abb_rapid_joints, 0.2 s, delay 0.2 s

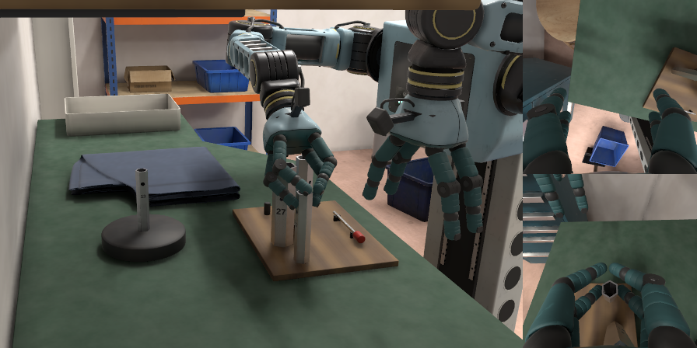R joints 95 17 -92 88 -82 40 -95, 514 152 123, 21 73 -65, 96 -28 0, 2, tips 19 -11 130, 19 7 129, -19 16 131, -19 -17 131. L joints 125 59 -113 91 -72 98 -60, 486 335 165, 0 0 -100, 0 -100 0, 112, tips 19 66 131, 19 -66 131, -19 -66 131, -19 66 131. Torso joints 561. Camera 1014 790 436, -52 -79 -33, -84 54 3
T_ROB_R: MoveAbsJ [94.7,16.8,-92.3,88.0,-82.0,40.1,-94.5], vmax, fine, tool0;
T_ROB_R: g_MoveTo 1.7;
T_ROB_R: Set_thumb [18.6,-11.2,129.8];
T_ROB_R: Set_index [18.6,6.7,128.9];
T_ROB_R: Set_middle [-18.6,16.5,131.1];
T_ROB_R: Set_ring [-18.6,-16.6,131.0];
T_ROB_L: MoveAbsJ [125.5,59.1,-112.6,90.8,-72.3,98.2,-60.5], vmax, fine, tool0;
T_ROB_L: g_MoveTo 111.7;
T_ROB_L: Set_thumb [18.6,66.1,131.0];
T_ROB_L: Set_index [18.6,-66.1,131.0];
T_ROB_L: Set_middle [-18.6,-66.1,131.0];
T_ROB_L: Set_ring [-18.6,66.1,131.0];
Set_torso [561.0];

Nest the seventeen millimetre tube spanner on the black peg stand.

T_ROB_R: MoveAbsJ [95.5,16.7,-91.6,87.8,-81.3,41.1,-94.4], vmax, fine, tool0;
T_ROB_R: g_MoveTo 0.0;
T_ROB_R: Set_thumb [18.6,-7.9,128.8];
T_ROB_R: Set_index [18.6,2.3,127.5];
T_ROB_R: Set_middle [-18.6,5.7,127.5];
T_ROB_R: Set_ring [-18.6,-5.9,127.4];
T_ROB_L: MoveAbsJ [125.5,59.1,-112.6,90.9,-72.3,98.2,-60.5], vmax, fine, tool0;
